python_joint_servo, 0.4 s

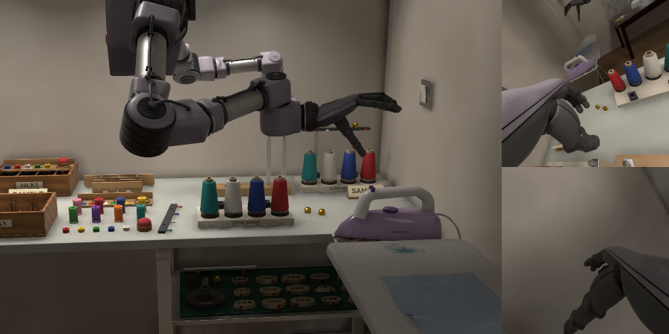R joints -15 57 134 153 44 -111, 506 -353 418, 80 -19 -57, 58 4 81, 96, tips 15 -12 123, 26 105 124, 5 106 125, -16 106 122, -40 102 103. L joints 9 54 86 94 -83 -74, 437 470 249, 3 -10 -99, -34 94 -10, 53, tips 15 -12 125, 24 -81 126, 5 -81 126, -11 -40 66, -27 -37 60. Torso joints 714. Base. Camera 84 -1675 704, 11 96 -26, 99 -11 1
right.servo_j([-0.260, 0.995, 2.341, 2.679, 0.769, -1.941])
right.gripper.move(0.096)
right.move_thumb(0.015, -0.012, 0.123)
right.move_index(0.026, 0.105, 0.124)
right.move_middle(0.005, 0.106, 0.125)
right.move_ring(-0.016, 0.106, 0.122)
right.move_little(-0.040, 0.102, 0.103)
left.servo_j([0.149, 0.937, 1.494, 1.645, -1.456, -1.289])
left.gripper.move(0.053)
left.move_thumb(0.015, -0.012, 0.125)
left.move_index(0.024, -0.081, 0.126)
left.move_middle(0.005, -0.081, 0.126)
left.move_ring(-0.011, -0.040, 0.066)
left.move_little(-0.027, -0.037, 0.060)
torso.move(0.714)
base.move(0.000, 0.000, 0.000)

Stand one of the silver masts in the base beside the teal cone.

right.servo_j([-0.260, 0.997, 2.342, 2.679, 0.771, -1.940])
left.servo_j([0.369, 0.883, 1.154, 1.576, -1.647, -1.515])
left.move_thumb(0.015, -0.013, 0.125)
left.move_index(0.024, -0.082, 0.126)
left.move_ring(-0.012, -0.040, 0.066)
